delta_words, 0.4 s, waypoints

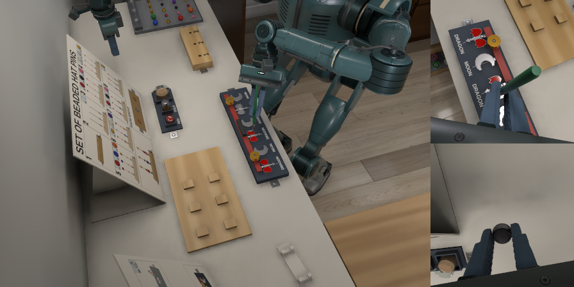R -341 724 975, -1 100 0, -37 0 93, 24. L 86 741 706, -17 82 -55, -96 0 30, 7. Base. Camera 843, -2 78 63, 100 3 0

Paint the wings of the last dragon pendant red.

R right 0 close 6 L left 1 down 1 away 8 tipaway 0 close 7 B500500500
